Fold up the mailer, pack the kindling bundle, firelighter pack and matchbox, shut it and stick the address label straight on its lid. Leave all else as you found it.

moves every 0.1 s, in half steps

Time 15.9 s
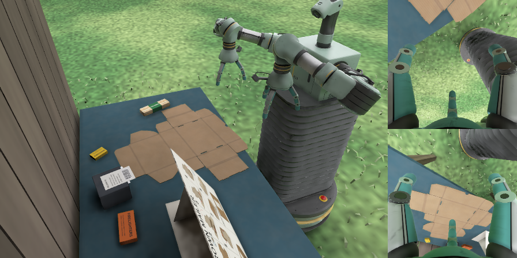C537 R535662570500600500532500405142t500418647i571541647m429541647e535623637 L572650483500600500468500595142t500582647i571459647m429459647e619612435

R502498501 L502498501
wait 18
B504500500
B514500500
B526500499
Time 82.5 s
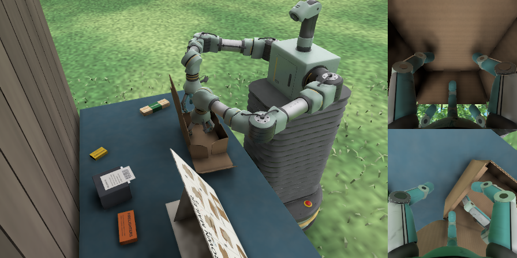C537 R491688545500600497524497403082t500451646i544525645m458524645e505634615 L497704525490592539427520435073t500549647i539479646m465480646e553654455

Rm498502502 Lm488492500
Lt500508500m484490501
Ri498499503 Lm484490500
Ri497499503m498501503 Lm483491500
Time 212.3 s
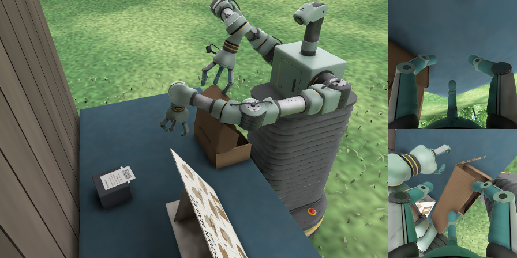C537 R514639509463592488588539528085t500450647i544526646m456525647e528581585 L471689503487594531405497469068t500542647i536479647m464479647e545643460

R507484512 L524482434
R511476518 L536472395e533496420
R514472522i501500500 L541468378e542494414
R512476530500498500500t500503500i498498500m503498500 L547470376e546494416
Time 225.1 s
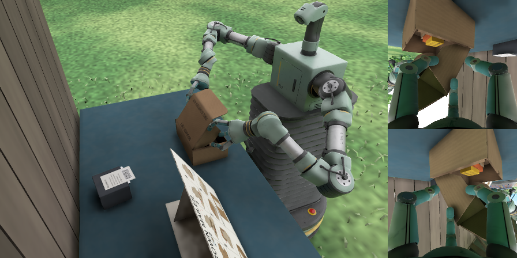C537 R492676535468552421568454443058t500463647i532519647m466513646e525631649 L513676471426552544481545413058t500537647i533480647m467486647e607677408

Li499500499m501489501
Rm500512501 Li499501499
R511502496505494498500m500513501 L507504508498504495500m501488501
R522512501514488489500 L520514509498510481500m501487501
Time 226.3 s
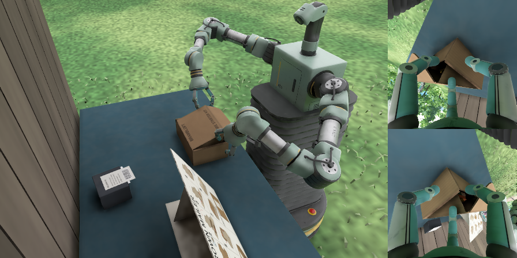C537 R502688540516583447548446431054t500463647i533518647m473517646e519621636 L525687473480583551505553416054t500537647i532481646m473483646e594665409

R513506495510498487500m491517502 L508510511501502483500m492485502
R504490491494496513500m489517502 L499492506497504512500m491484502
R496476489481496535500 L493478506495504540500m490484502
R488460488475494544500m487518502 L484462501492506549500m489484502
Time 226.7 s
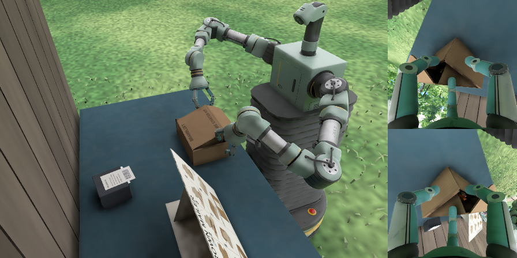C537 R501686540509582443553447433055t500463647i533518647m472517646e519622637 L524686473472582550500552415055t500537647i532481646m472483646e594665409

R480448486478492538500m487518502 L475450497495508544500m488483502
R477448487485492526500m487518502 L473450496497508530500
R478460490m487518501 L478460496t500501500m488483502
R478472514499498506500t500498500i502501500m486518500 L493474477497502505500t500502500i502499500m487482501
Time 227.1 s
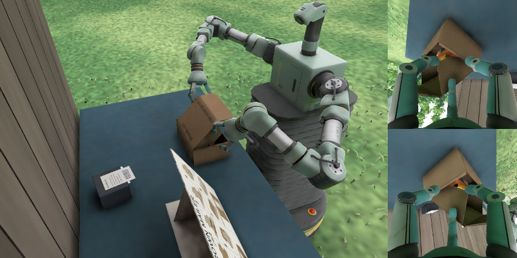C537 R496678539500577436562450439060t500463647i533518647m467521647e522621641 L520678470460577550489550414059t500537647i532481646m467480647e597664408

R474480547505502504500m487517500 L509482447493500501500t500501500i501500500m489484501
R471480566506502505500t500498500 L513488429489500499500t500503500i503498500m489486499
R474476565508498506500t500497500i502502500m495509499 L504490429487502499500t500504500i503498500m494491499
R477464544512490508500m504490500 L471498444485510495500t500505500i505497500m501508499
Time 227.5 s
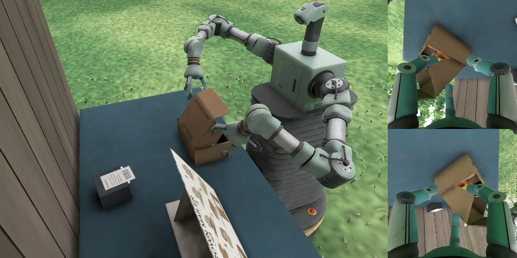C537 R492674549498579439563454438076t500460647i535520647m456537647e526621647 L521676459461580546489545412076t500541647i535480646m456463647e601660405

R482446520520480509500m508486500e497454474 L434504458479520493500t500505500i505497501m504512500
R483428503526472510500i501501500m508485500e487434448 L400508469474530490500t500506500i506497501m503511500
R485418495530466512500t500497500i503501500m504493499e485424433 L381512471470536488500i504498500m501505500
R493410486531462514500e487420423 L378512483467542491500
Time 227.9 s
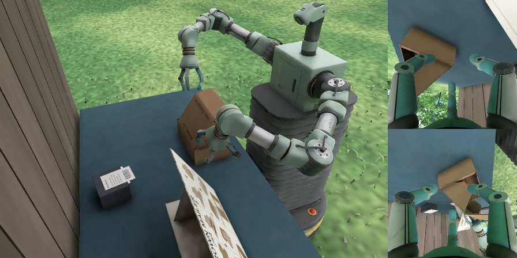C537 R488662550502588452576468444069t500458647i536521647m463522647e525611640 L502679452475589539474533409078t500547647i540477647m458475647e585652411

R505406476532458517500i502501500e491416414 L382514498466550497500
R519410460530458521500e496414405 L393516521471556506500
R530418446529456522500m499500500 L409518544476560513500t500499500i499500500
R538428434528456524500t500498500i502501500m498501500 L423520561483562518500t500497500i496502500m504503500
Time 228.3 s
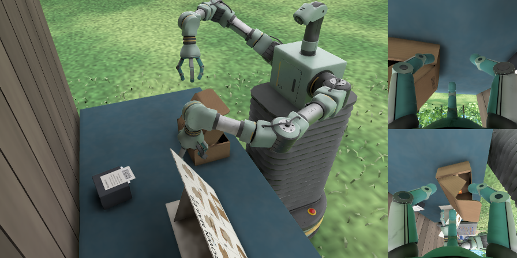C537 R491647543500596470592488463071t500456647i537522647m463522646e524596625 L484682456484594531443517420079t500547647i541476647m458476647e564641428

R542434429528456526500 L430520573485564522500t500488498i485509497m515509497
R544444419526456530500i502501500m498501500 L437520583488560521500t500495499i494504499m506504499
R548458407523452535500 L445518598491554520500t500499500i500500501m501501500
R550478398522450539500t500496500i504502500m496502500 L455516611492544516500t500503501
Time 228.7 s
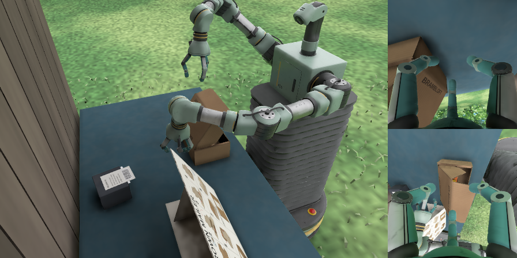C537 R498638529488598485599511491075t500455647i539522647m461523646e528583607 L472686472484594530416503446064t500541646i534480646m465480646e552640443

R549492390518450542500i504502500 L464512620494536513500i504498501
R549502386515450543500i503502500 L469510623495530511500
R549506386514450542500 L473510624495528511500
R539506412512460532500 L479508596496522509500
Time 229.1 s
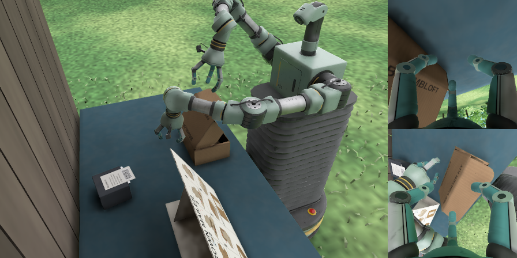C537 R506639508467594488590535524082t500451647i542524647m458524646e533576587 L466689494484594530407496463068t500542646i537479647m464479647e545641459

R523502451507478519500 L492504556
R508498484501492507500 L499500517499504502500
R503498499
hold
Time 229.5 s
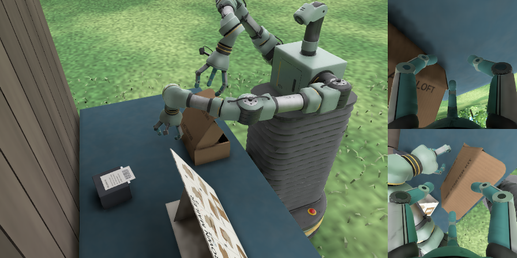C537 R507639504463592487587539530082t500451647i542524647m458524646e535575581 L464689498484594530406495467068t500542646i537479647m464479647e543641465

hold
R510516502 L515498505
R522546506 L532500508502500496500
R530568507 L538500509
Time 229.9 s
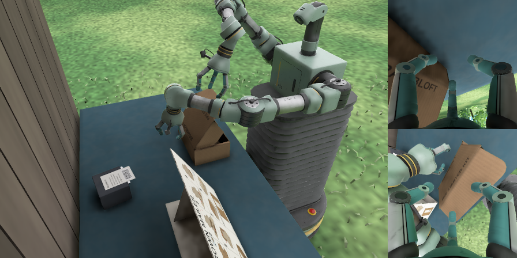C537 R509644505463592487587539530082t500451647i542524647m458524646e534576581 L467690499485594530406496467068t500542646i537479647m464479647e544641463

R532572508e484518492 L530500507502502496500
R529564509
R529560509
R523560508
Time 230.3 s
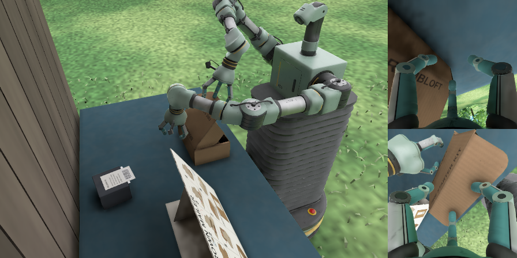C537 R514656506463592487587539530082t500451647i542524647m458524646e532579580 L470690500486594531406497467068t500542646i537479647m464479647e545642459

R517562506
R505562503
R494562499
R479554493
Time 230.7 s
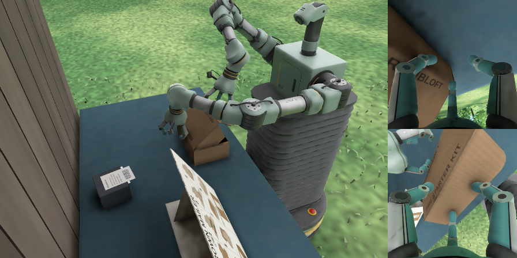C537 R515668506463592487587539530083t500451647i543525646m457525646e528583577 L470690500486594531406497467068t500542646i537479647m464479647e545642459

R469544490
R469536490
R483532494m499499501 Li499499500
R493524497 Li499498500
